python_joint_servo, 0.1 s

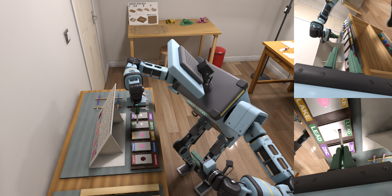R joints 143 47 -94 116 -74 103 8, 448 -234 126, -8 -15 -98, 87 -49 0, 8. L joints 70 72 -24 114 -29 71 -149, 416 231 192, -13 -97 -21, -12 22 -97, 28. Torso joints 258. Base. Camera 887 565 972, -42 -65 -63, -83 55 -1
right.servo_j([2.504, 0.825, -1.635, 2.017, -1.294, 1.801, 0.140])
right.gripper.move(0.008)
left.servo_j([1.228, 1.253, -0.424, 1.994, -0.499, 1.237, -2.608])
left.gripper.move(0.028)
torso.move(0.258)
base.move(0.000, 0.000, 0.000)

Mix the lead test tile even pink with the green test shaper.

right.servo_j([2.496, 0.853, -1.642, 2.041, -1.308, 1.803, 0.133])
right.gripper.move(0.005)
left.servo_j([1.228, 1.253, -0.424, 1.995, -0.499, 1.238, -2.607])
